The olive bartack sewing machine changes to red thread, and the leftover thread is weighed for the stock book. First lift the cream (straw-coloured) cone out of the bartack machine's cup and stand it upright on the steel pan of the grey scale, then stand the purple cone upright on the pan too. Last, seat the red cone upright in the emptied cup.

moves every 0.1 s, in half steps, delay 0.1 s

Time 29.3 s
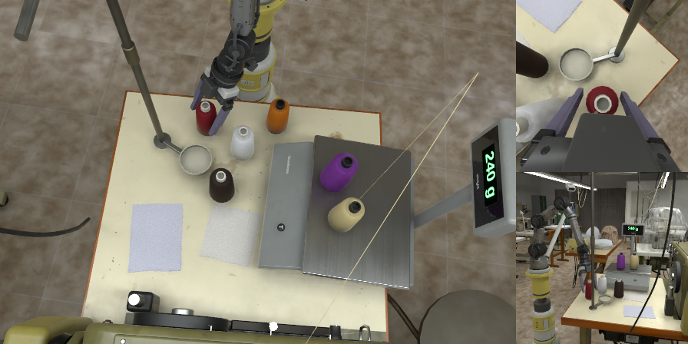C570 R479741369466591476442500582071e504617414

hold
R500500500500500500460
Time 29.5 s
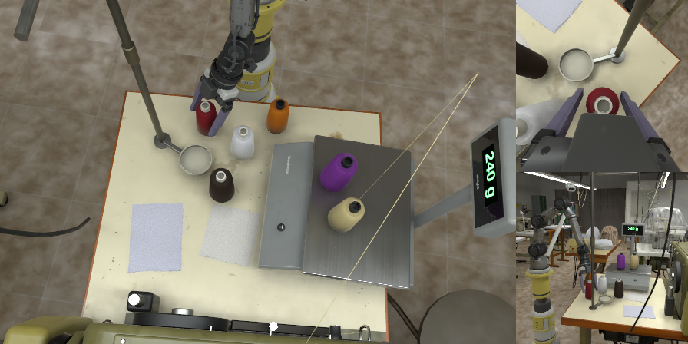C570 R479741368466591476443500582071e504618414

R500500500500500500460
R500500500500500500460
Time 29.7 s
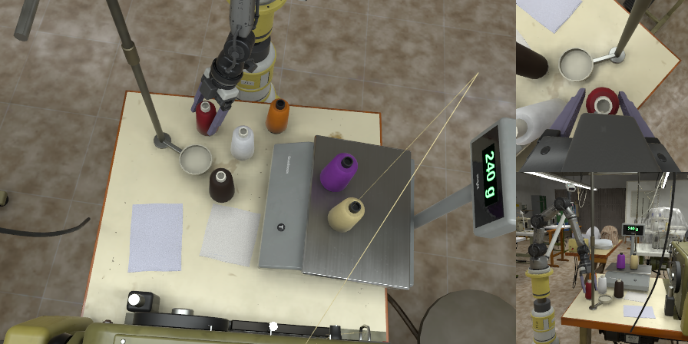C570 R479741368466591476443500582056e504618414

R500500500500500500460
R500498500500500500490
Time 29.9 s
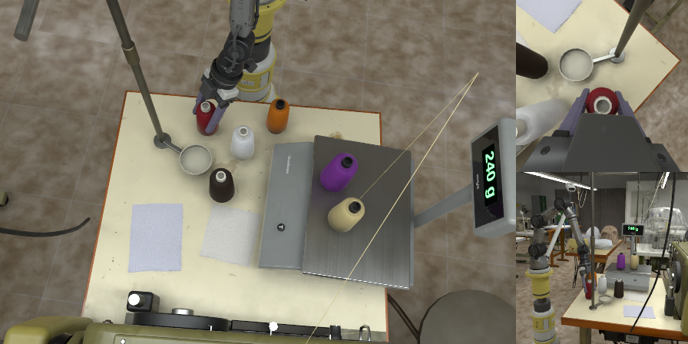C570 R479741368466591476443500582048e504618414

R500492500500500500490
R500480500500500500490
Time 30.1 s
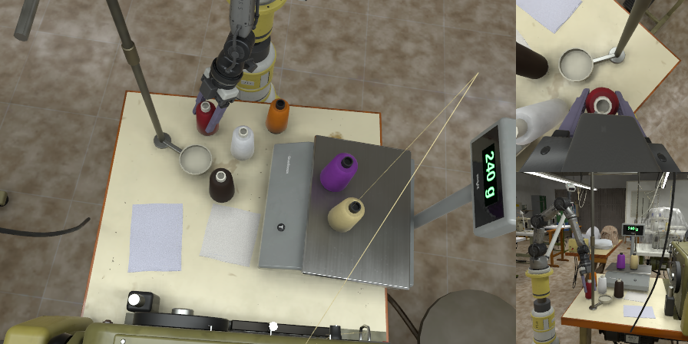C570 R479741368466591476443500582048e504618414

R500464500
R500454500
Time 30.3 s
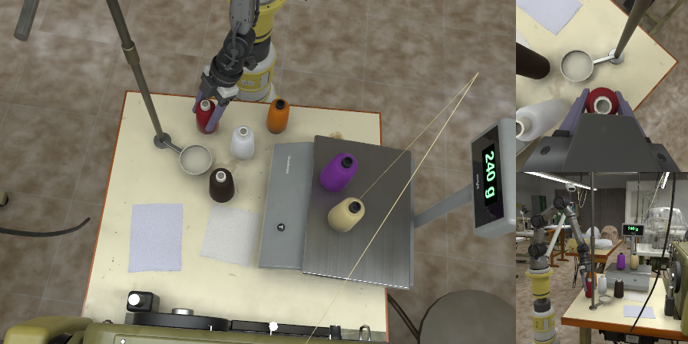C570 R479738368466591476443500582048e504616415

R500460500
R500476500
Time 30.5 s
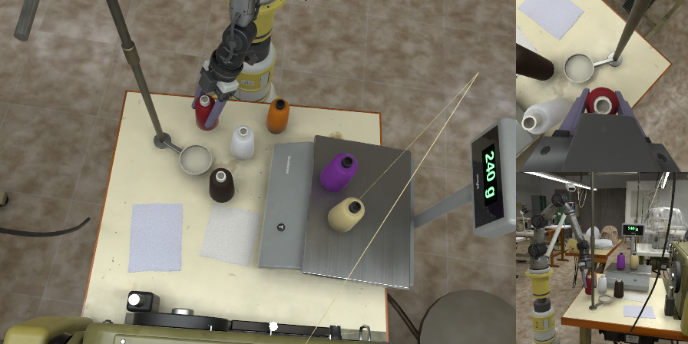C570 R479733368466591476443500582048e505613417

R500488500
hold
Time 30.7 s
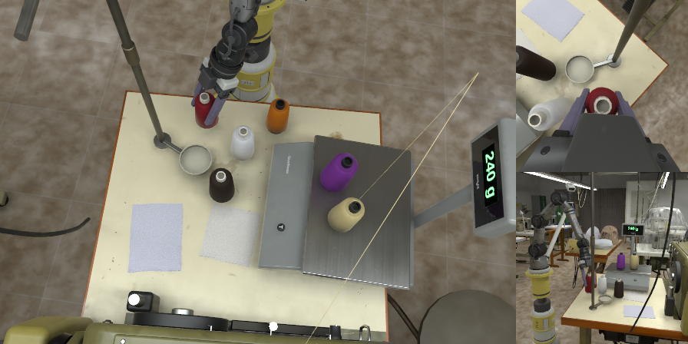C570 R479731368466591476443500582048e505610419

hold
hold
R500490498
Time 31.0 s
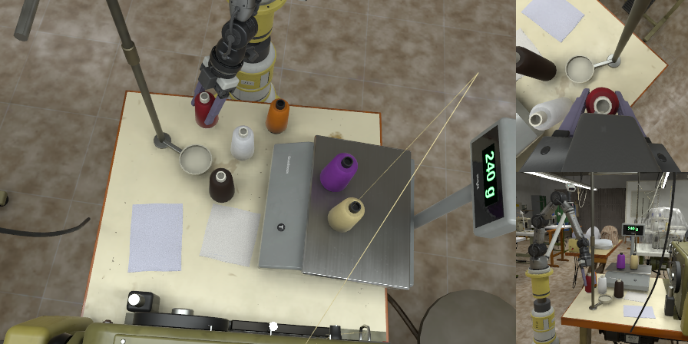C570 R479731368466591476443500582048e505610419

R497480492
R492476473
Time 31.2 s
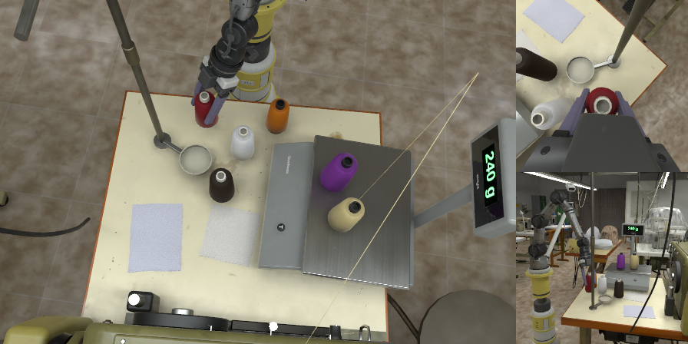C570 R479729368466591476442500582048e505610419

R486480452
R483488433
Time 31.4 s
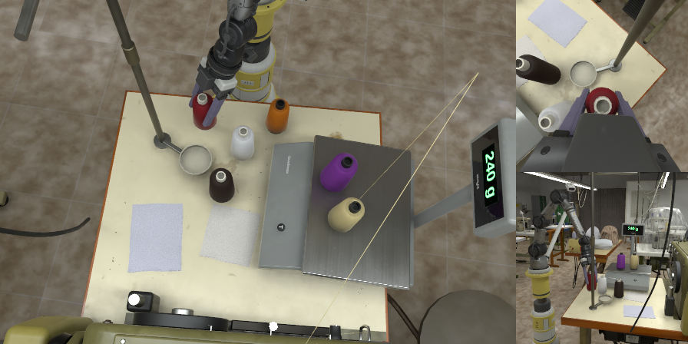C570 R478727364466591476443500582048e505609419

R480498423
R482508427500500502500
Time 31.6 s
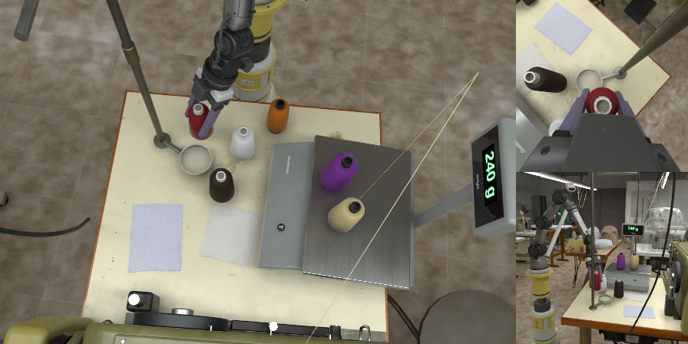C570 R476726356466591476443500582048e504609415

R484516439
R489530460
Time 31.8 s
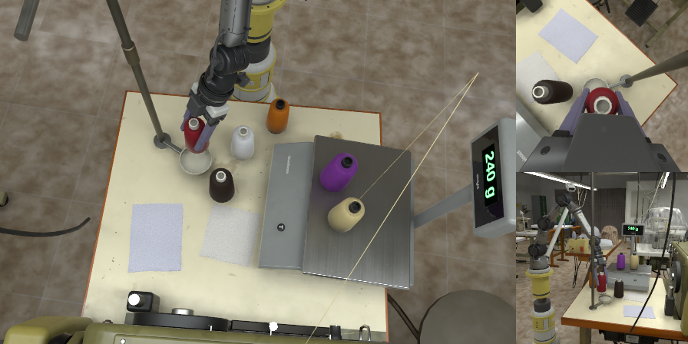C570 R474727349465591476443500582048e503613410

R495540479
R499538494
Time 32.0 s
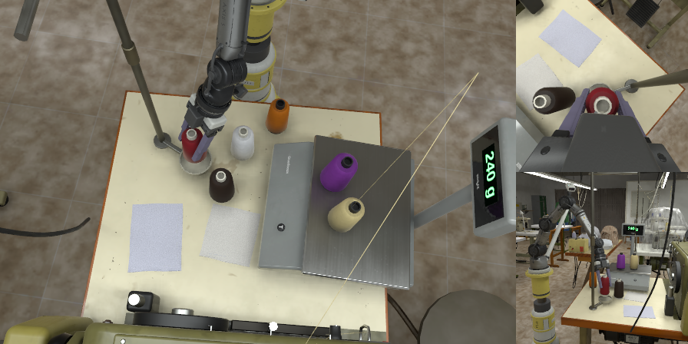C570 R473731345465591476443500582048e502616405

R500532498
R500522500
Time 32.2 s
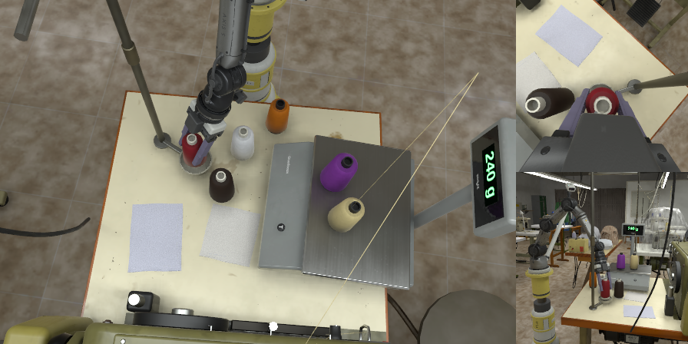C570 R473735344465591476443500582048e501619402

R500512502
R500504500
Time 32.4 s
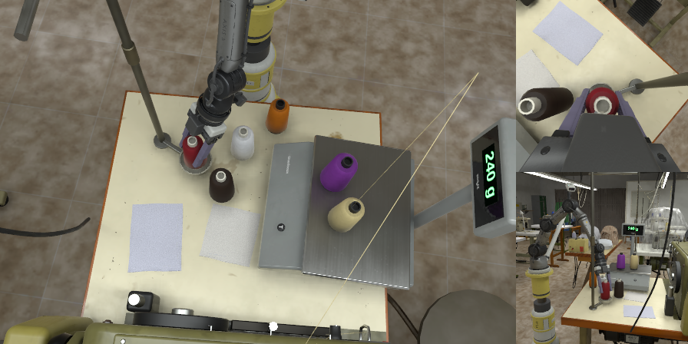C570 R473737344465591476443500582048e501621401

hold
hold
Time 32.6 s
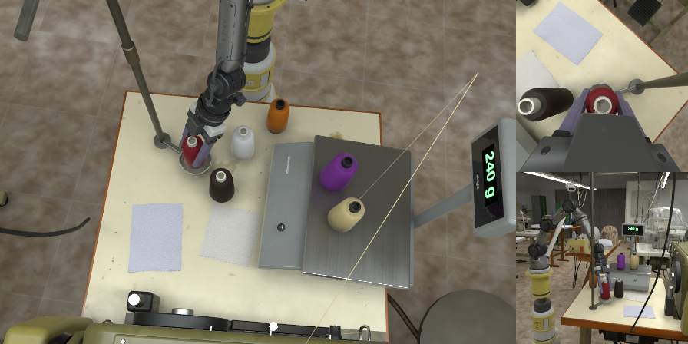C570 R473737344465591476443500582048e501621401

R500504500500500500523
hold
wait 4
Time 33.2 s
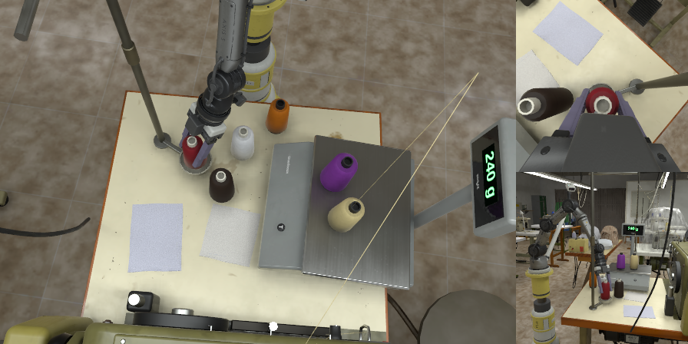C570 R473737344465591476443500582048e501621401

hold
hold
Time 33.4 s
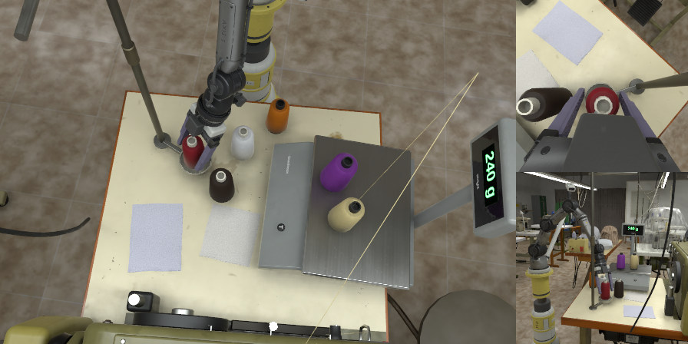C570 R473738344465591476443500582071e501621400

R504494503
R507482505
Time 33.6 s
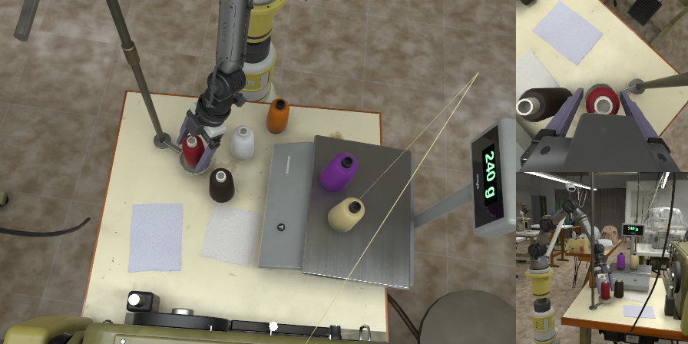C570 R473738344465591476443500582071e501621400

R515462510
R524438515
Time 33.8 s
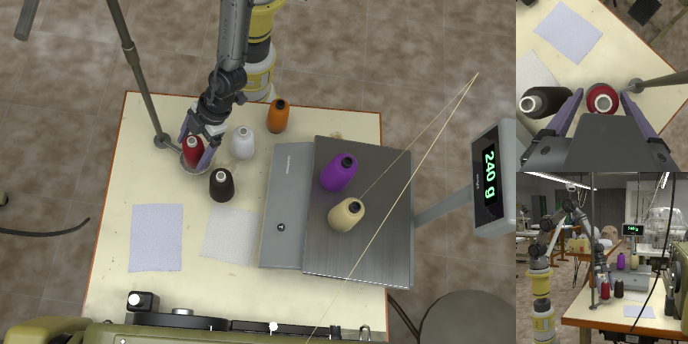C570 R474736345465591476443500582071e501620402

R532418520
R535408525
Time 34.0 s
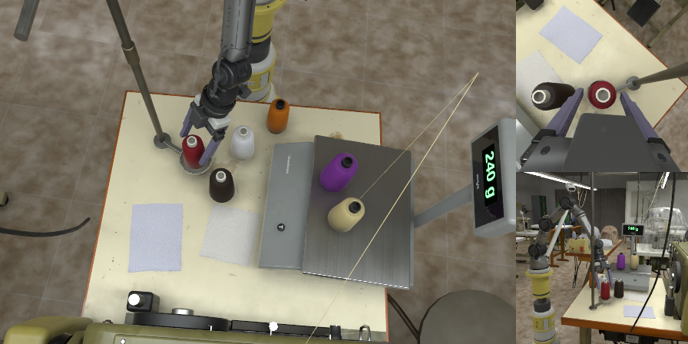C570 R476730347465590476443500582071e503615406

R533414525
R530426520
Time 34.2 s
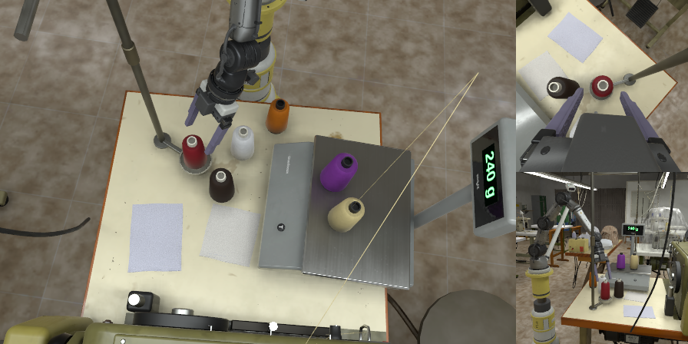C570 R480720349465590475443500582071e506609414

R522444515500500500509
R513464510
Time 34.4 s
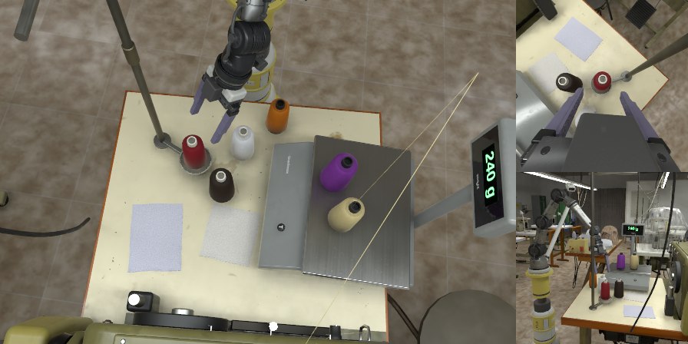C570 R483711352465590475442500582071e508605421

R507482505
hold
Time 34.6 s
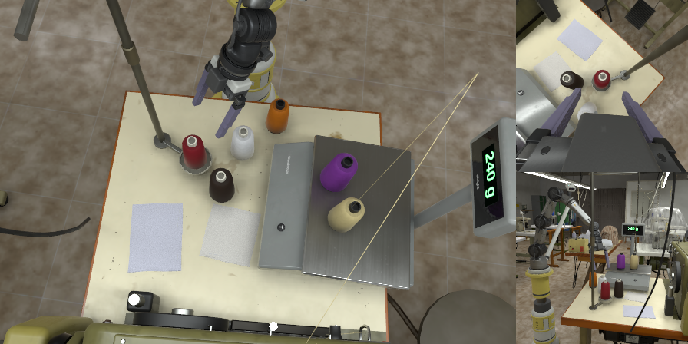C570 R485707353465590475443500582080e509604425

R500500500
hold
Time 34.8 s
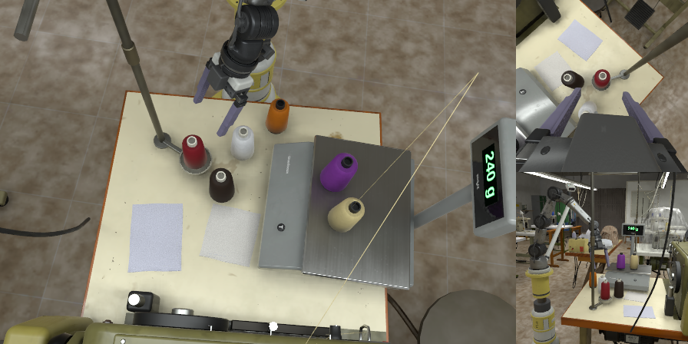C570 R485706353465590475443500582080e509603425

hold
hold
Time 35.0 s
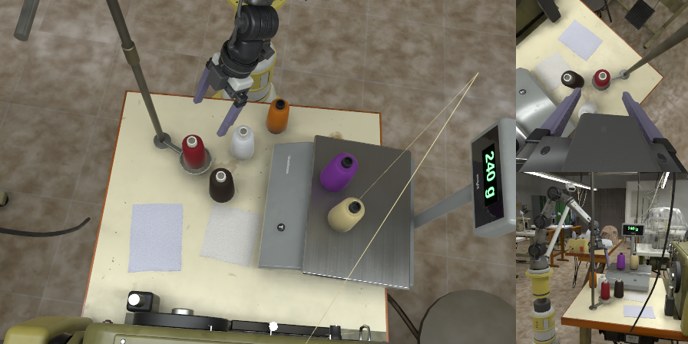C570 R485706353465590475443500582080e509603425

hold
hold
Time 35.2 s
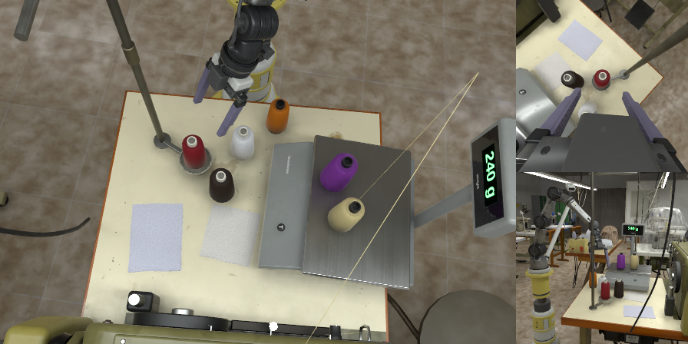C570 R485706353465590475443500582080e509603425

hold
hold
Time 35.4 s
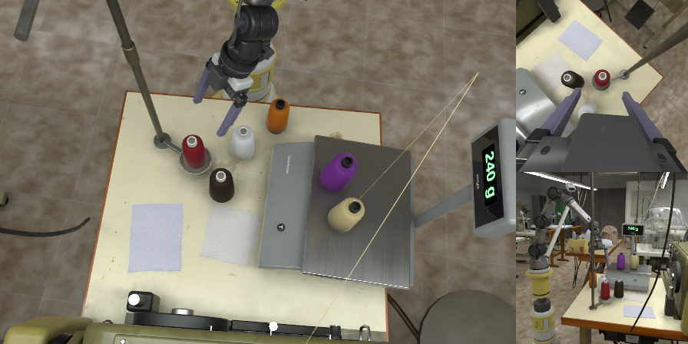C570 R485706353465590475443500582080e509603425

done
